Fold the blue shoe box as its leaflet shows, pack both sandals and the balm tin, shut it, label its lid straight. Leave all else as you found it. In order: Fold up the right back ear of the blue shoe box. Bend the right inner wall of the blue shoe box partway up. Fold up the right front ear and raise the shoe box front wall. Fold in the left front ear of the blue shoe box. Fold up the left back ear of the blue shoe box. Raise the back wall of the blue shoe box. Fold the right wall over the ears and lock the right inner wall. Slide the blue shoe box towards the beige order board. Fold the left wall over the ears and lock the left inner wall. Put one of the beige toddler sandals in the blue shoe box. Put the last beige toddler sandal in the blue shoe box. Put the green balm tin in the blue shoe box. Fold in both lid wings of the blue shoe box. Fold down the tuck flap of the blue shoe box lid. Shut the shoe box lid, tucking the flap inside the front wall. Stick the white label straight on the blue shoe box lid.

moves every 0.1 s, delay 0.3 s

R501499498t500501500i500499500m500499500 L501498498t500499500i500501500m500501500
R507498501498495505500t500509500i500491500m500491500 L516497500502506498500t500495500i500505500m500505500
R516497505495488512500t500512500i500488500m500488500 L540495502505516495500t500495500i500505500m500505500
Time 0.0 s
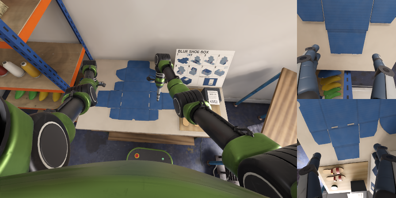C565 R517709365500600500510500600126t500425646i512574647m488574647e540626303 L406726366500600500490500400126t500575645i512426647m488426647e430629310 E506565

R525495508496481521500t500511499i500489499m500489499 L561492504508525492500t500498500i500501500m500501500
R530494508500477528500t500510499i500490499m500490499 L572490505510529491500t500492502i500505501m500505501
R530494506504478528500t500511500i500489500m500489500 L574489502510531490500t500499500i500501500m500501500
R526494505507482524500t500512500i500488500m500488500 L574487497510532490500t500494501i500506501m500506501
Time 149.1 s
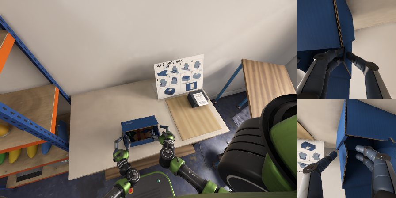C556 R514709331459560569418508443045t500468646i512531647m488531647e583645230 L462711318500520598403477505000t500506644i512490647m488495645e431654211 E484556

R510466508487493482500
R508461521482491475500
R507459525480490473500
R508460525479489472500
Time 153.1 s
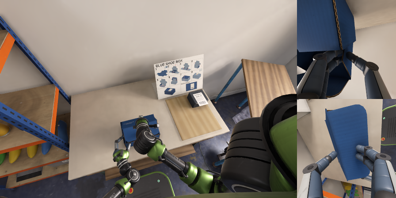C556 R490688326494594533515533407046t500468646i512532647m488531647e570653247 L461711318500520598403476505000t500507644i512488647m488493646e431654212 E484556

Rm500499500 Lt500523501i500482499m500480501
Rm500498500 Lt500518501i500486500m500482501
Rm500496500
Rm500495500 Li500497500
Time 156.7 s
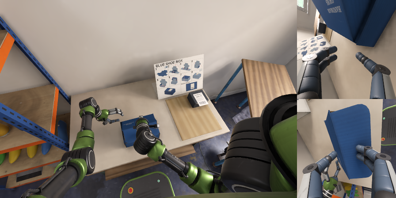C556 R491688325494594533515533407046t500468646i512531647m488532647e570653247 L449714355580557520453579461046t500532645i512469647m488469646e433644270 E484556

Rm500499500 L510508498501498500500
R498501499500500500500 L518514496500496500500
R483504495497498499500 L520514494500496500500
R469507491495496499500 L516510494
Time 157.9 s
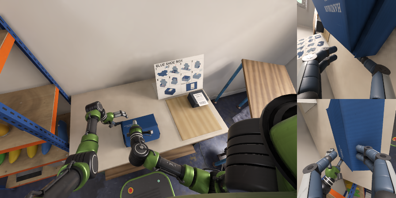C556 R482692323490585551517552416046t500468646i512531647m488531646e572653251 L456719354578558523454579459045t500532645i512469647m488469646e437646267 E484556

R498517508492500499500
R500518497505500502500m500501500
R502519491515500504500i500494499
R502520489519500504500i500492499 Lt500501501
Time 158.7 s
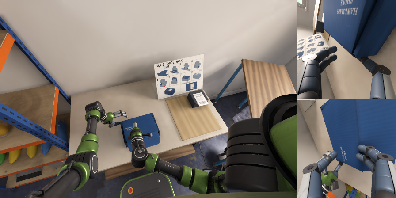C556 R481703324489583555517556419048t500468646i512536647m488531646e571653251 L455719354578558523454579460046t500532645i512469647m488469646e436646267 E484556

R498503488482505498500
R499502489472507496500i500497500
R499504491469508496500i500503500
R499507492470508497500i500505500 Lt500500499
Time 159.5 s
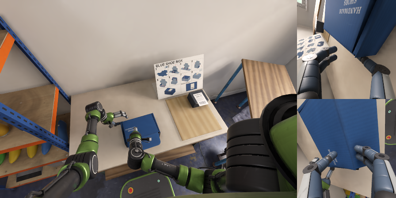C556 R481710317496594535510535407044t500468646i512528646m488531646e566655253 L456720353578558523454579459046t500533646i512469647m488469646e437646267 E484556

R500509498497501500500
hold
hold
R501506499
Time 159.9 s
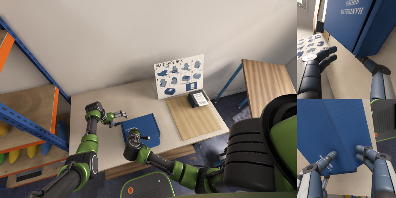C556 R481715316499598518503518402046t500468646i512531646m488531646e561655254 L456720353578558523454579459046t500532645i512469647m488469646e437646267 E484556

Lt500500501
R501505499t500496500i500505500m500506500
R501502499499500500500t500486500i500514500m500516500
R501498499t500475500i500521500m500525500 Lt500499500
R501492499t500470499i500520500
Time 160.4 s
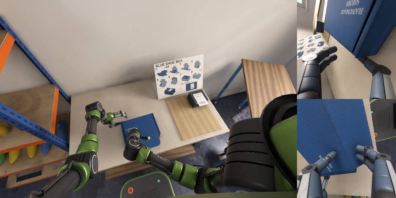C556 R481715316499598518503518402047t500467645i512531646m488531646e560655254 L456720354578558523454579459046t500532645i512469647m488469646e436646267 E484556

R501484499500500501500t500476497m500511500
R501477499t500492499
R502471499t500504501
R504464499t500508502
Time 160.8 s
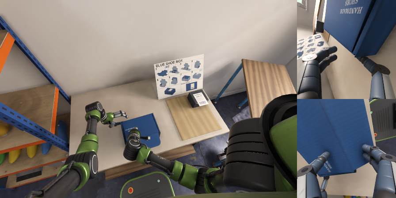C556 R481714316499598518502518402089t500445645i512550647m488552647e561655254 L456720353578558523454579459045t500532646i512469647m488469646e437646267 E484556

R507457499500499500500i500501500 Lt500501500
R510453501501496499500t500504500
R512451504501492499500t500502500
R514452507502487499500
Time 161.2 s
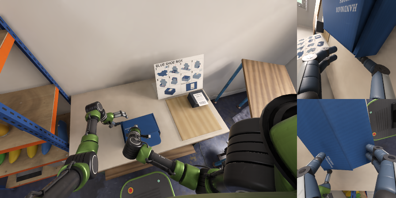C556 R481705316498598518502518402099t500439645i512555647m488556647e562655253 L456720353578558523454579459045t500532646i512469647m488469646e437646267 E484556

R514455509503484500500
R511469507503487500500
Lt500500499
hold
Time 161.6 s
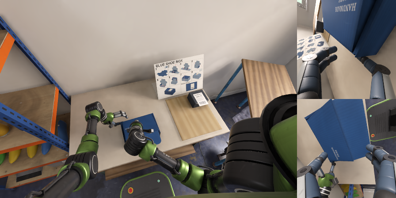C556 R484691317498598518508518402096t500443645i512556647m488556647e564655251 L456720353578557523454579459046t500532646i512469647m488469646e437646267 E484556

hold
hold
R497512486504496501500t500491500i500509500m500508500 L500499501
R494525475509492502500t500483500i500515500m500515500 L500498502t500500501
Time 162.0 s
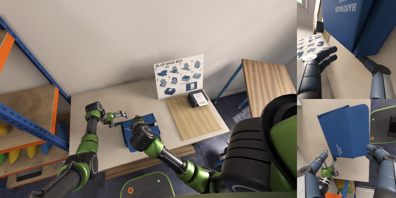C556 R487681319495598520521521405096t500443645i512556647m488556647e566654249 L456720353578558523454579459046t500532645i512469647m488469646e437646267 E484556

R492538468511490503500t500486500i500512500m500512500 L501495502500501500500
R491542472510491503500t500492500i500509500m500509500 L503492500500503500500
R490544480506494502500m500504500 L504490499500504500500
R490544488t500499500 L504490499500505500500
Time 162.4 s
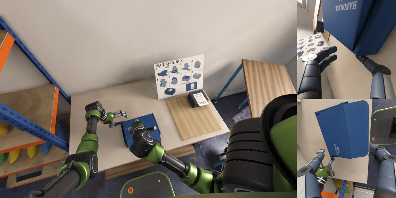C556 R486686315493596526526527407119t500431646i512567647m488567647e570653248 L456720354578557523454579459046t500532645i512469647m488469646e437646267 E484556

R490540497499499500500 L503489499500505500500
R492533504496500500500 L503489499500505500500
R493520510 L503492497
R495509513498500500500 L503496495
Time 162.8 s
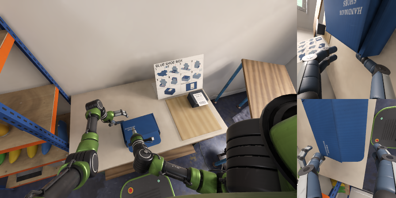C556 R483701309489594532531534411126t500426646i512573647m488573647e577652250 L457717354579558520452579461046t500532646i512469647m488469646e436646268 E484556

R496502513
R496499511 L502499496
R497497510
R496496511
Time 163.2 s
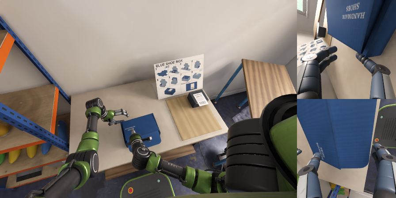C556 R481708312489595529531531410126t500426646i512573647m488573647e573653250 L458714353580558517451579463046t500532646i512469647m488469646e437646268 E484556

R496495513i500499500
R495496515
R494496517501500500500
R494496518502500501500i500497501m500497501 L501500499500500500500t500500499
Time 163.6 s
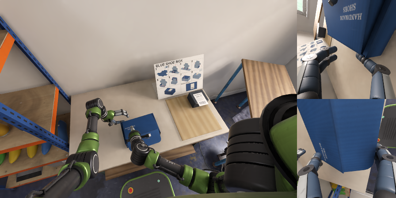C556 R479708316489595529532530410126t500426646i512575646m488575646e570654250 L458714353580558517451579463046t500532646i512469647m488469646e437646268 E484556

R493495519504500501500i500496501m500496501
R493495520506500502500i500495502m500495502
R492494520508500503500i500495502m500495502 L500499498500500500500
R493494519510500503500i500495502m500494502
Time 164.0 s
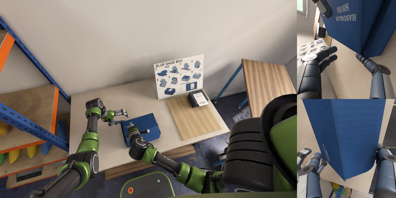C556 R477707321489595529532531410126t500426646i512576645m488576646e566654250 L458714353580558517451579463046t500532645i512469647m488469646e437646268 E484556

R493494519512500504500i500495502
R493495518514500505500i500495502 L501500498t500499501
R494496517514500505500
R495496515514500505500
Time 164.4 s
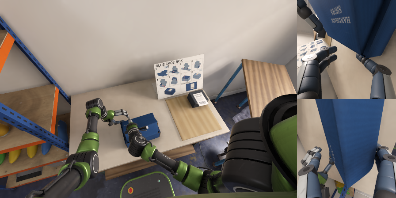C556 R475705328486592537531540414126t500426646i512574646m488574646e564655251 L458714353580558517451579464046t500532645i512469647m488469646e437646268 E484556

R496496512514500505500
R496496510513500504500
R497497506509500503500i500498501
R498497504506500502500
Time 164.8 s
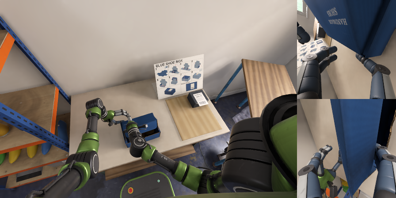C556 R473703335481584551528555421126t500426646i512572647m488572647e563655251 L458714353580558517451579464046t500532646i512469647m488469646e437646268 E484556

hold
Rm500498502
hold
Ri500498500m500499501
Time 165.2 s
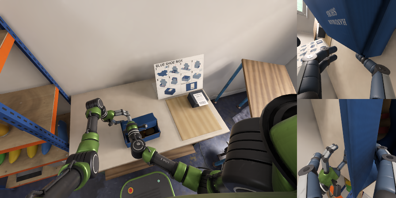C556 R471702337478577559526563427126t500426646i512572647m488572647e563655251 L458714353580558517451579464045t500532646i512469647m488469646e437646268 E484556

hold
R501500499t500504500i500501500m500501500
R502499494498500500500t500512500
R504498488496499499500i500501500m500501500 Lt500501500
R506497483493499498500t500511499m500499500
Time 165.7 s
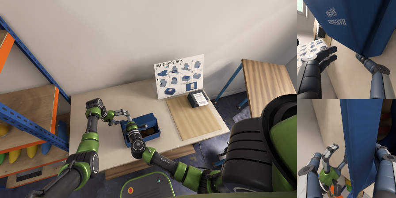C556 R471702337478577560526564427126t500426646i512572647m488573647e564655251 L458714353580558517451579464045t500532646i512469647m488469646e437646268 E484556

R507498481490500496500t500511499
R507497480487500495500t500511500
R508496479486500495500t500512500
R507492479488500496500t500513500
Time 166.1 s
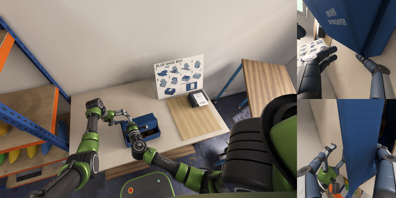C556 R473702334479580557527560425119t500439646i512574646m488575647e565655251 L458714353580558517451579463046t500532646i512469647m488469646e438646268 E484556

R507489479490500497500t500512500
R506485481492500497500t500512500
R506484483493500498500t500501500i500498500m500498500
R505482486495500498500t500506499i500491502m500492502
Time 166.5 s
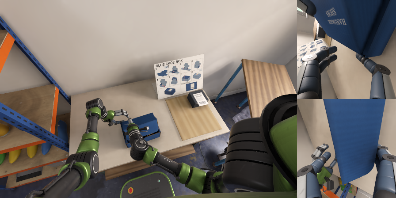C556 R475701327483588544530547417103t500453645i512574646m488574647e567654250 L458714353580558516451579463046t500532646i512469647m488469646e437646268 E484556

R505481487496500498500t500516497i500483504m500484504
R504482488497500499500t500527493i500476504m500476504
R505483487497500499500t500523493i500479502m500478502
R507483485496500498500t500521494i500479501m500480501
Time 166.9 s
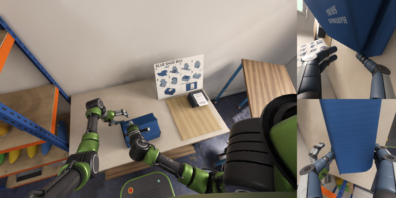C556 R477696321486592536531539413093t500461645i512570647m488571647e569654250 L458714353580558517451579463046t500532646i512469647m488469646e437646267 E484556

R510482485493500497500t500516495i500481499m500482499
R509483496489502496500i500486497m500487497
R506485509487504496500t500510498i500487496m500488496 L500499499t500499500
R502491513490504497500t500480508i500502498m500502498
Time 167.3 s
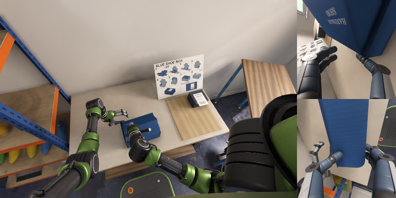C556 R479690317488594533532535412045t500485639i512548650m488548650e571653250 L458714353580558517451579463046t500532646i512469647m488469646e437646268 E484556

R501496508494502498500t500475508i500496499m500495499
hold
R501499499
hold
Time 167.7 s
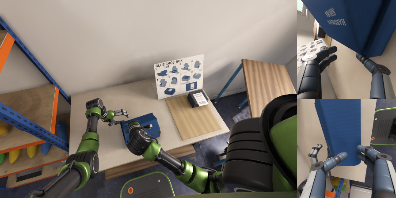C556 R481685318492597521530522407026t500491639i512534647m488535647e565655251 L458714353580558517451579463046t500532646i512469647m488469646e437646268 E484556

hold
R500500508498501499500
R500501520495503498500
R502502523494504498500 Lt500501500
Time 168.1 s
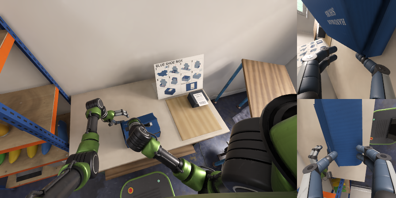C556 R482685318493598519530520407045t500469645i512531647m488532647e564655251 L458714353580558517451579463045t500532646i512469647m488469646e437646267 E484556

R505504515496504499500
R506505502
R505505494
R504503493
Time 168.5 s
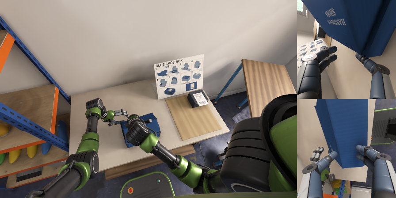C556 R482685323495599515528516405045t500469645i512531647m488531647e559655253 L458714353580558517451579463046t500532646i512469647m488469646e437646268 E484556

R502501495
hold
Lt500499500
hold
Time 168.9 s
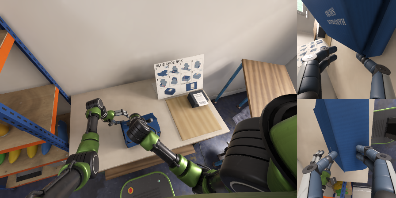C556 R483687323496599513526514404045t500469645i512531647m488531647e559655252 L458714353580558517451579463046t500533646i512469647m488469646e437646267 E484556

hold
R500501500497500499500 L500500498500499500500
R500503501494499498500 L500501497500498500500
R500506501501499500500 L500501497
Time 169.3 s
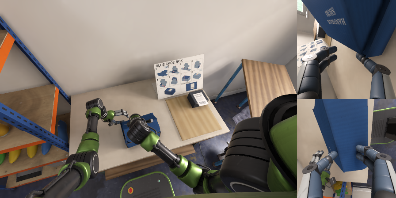C556 R483687323496599514526514404045t500469645i512531647m488531647e560655252 L458714353580558517451579463046t500532646i512469647m488469646e437646267 E484556

R501507499514500504500
R502509496524500506500 Lt500501500
R501508496529500508500
R501509497530499508500
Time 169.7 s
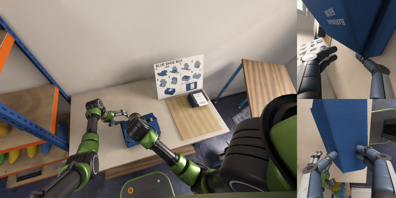C556 R483688324497599510527510404045t500469645i512531647m488531647e558656253 L458715352580558518451579462045t500531646i512469647m488469646e437646267 E484556

R500511498531499508500 Lt500501500
R498512501522499506500m500499500
R496514506509499503500
R495515511494500499500
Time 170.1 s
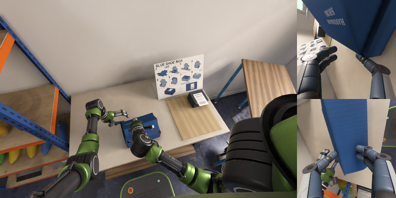C556 R483691324490592539524540412046t500469645i512531647m488532647e571653248 L458715352580558518451579463046t500532646i512469647m488469646e437647267 E484556

R495517514486500496500
R496513511486500496500
R497507506
hold
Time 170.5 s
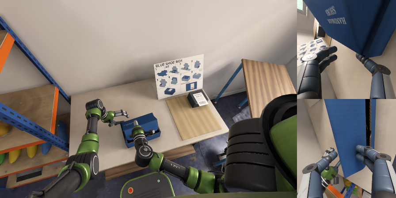C556 R482695326485584553523555419045t500469645i512531647m488531646e574652248 L458715352580558518451579462046t500532646i512469647m488469646e437646267 E484556

Rm500498500
hold
hold
R502505496505500501500 L501500498
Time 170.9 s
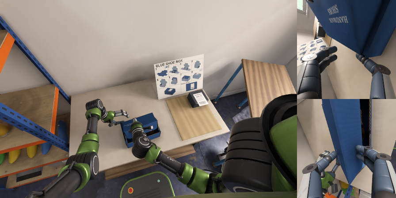C556 R482699328488590541525543413046t500469645i512531647m488532646e569654249 L458715352580558518451579462046t500532646i512469647m488469646e438646267 E484556

R504512492511500503500 L501501498
R505518488516500504500m500497500 L501503497500499500500
R504520488518500505500 L501504498
R504519489517500505500 L501506498
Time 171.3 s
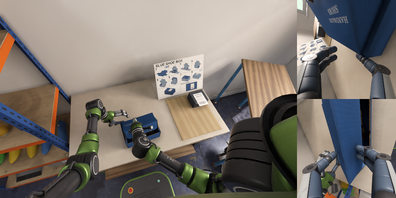C556 R481699328488590542525544414046t500469645i512531647m488532646e569654249 L458715352580558518451579463046t500532646i512469647m488469646e437646267 E484556

R503519490516499505500 L501506498t500501500
R502514488508500502500 L501505498
R500509486498501499500
R499503486485504496500
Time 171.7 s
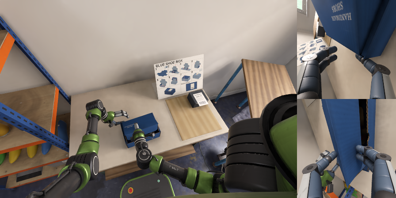C556 R483704325484581556522559422046t500468645i512531647m488531646e575652249 L458716352580558518451579462045t500531645i512469647m488469646e437647267 E484556

R499502489474507494500t500501500m500498500 L500500499
R499504491469508494500t500502500 Lt500501500
R499508492469508494500t500503500m500501500
R498511493474508496500
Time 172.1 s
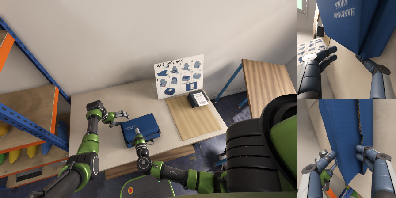C556 R484709321484578560521562424048t500466645i512531647m488531647e576652251 L458717352580558518452579462045t500532645i512469647m488469646e437646266 E484556

R498514494479508497500
R499515496486507498500t500503500
R500514497491504499500t500503500
R501510498t500503500
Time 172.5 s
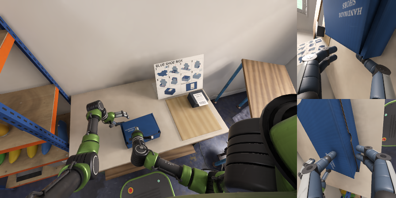C556 R484711318495595531516531406047t500466646i512531647m488530647e569654251 L458717352580558518452579462046t500533645i512469647m488469646e438646267 E484556

Rt500503500
R501502499
hold
hold
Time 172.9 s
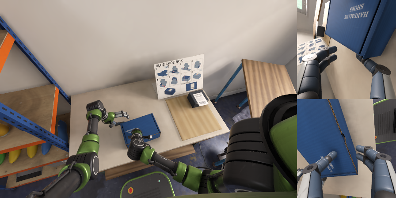C556 R483716316498598518510518402046t500468646i512531647m488531647e564655252 L458717352580558519452579462046t500533645i512469647m488469646e438646266 E484556

R501491499 L481492497500495500500t500506500i500494500m500493500
R501480499 L464483494501490500500t500514500i500485500m500485500
R500470499t500501500 L461470488504491500500m500486500
R503467501499502501500t500499500 L475459484507498500500t500509500
R519468510494511505500t500498500 L495451480510507500500
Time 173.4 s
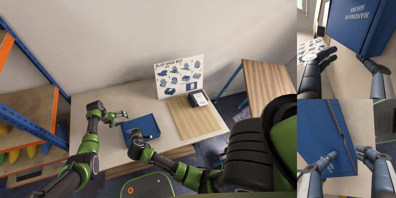C556 R483716316498598518510518402045t500469646i512531647m488531647e564655252 L457717352579558519452579462049t500534645i512468647m488468646e437647266 E484556

R539469521488522511500 L511448479512513500500
R555473529484531516500 L523449479513516500500
R562477532484535518500 L531456480513516500500
R564483533485536519500 L538477484509512500500
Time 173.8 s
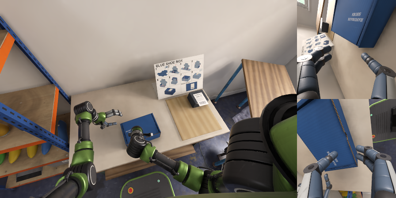C556 R485706317497599516507516402045t500469646i512531647m488531647e565655251 L447705348578556527454581464075t500547645i512455647m488455647e437651256 E484556

R564488533487536519500 L540498489505507500500
R565493533488536519500 L530509494502503499500
R566496533489536520500 L516507498
R566499533491537520500
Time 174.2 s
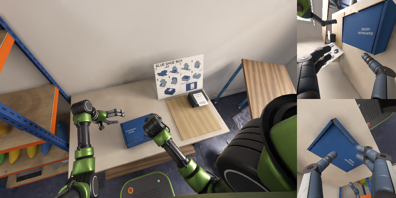C556 R503698328480598501469494405045t500468646i512531647m488531647e562654243 L456690341582554521448584485075t500547645i512454647m488454646e440653248 E484556

R566500532492537520500
R566500531493537520500
R566499529493537520500
R566499528495537521500
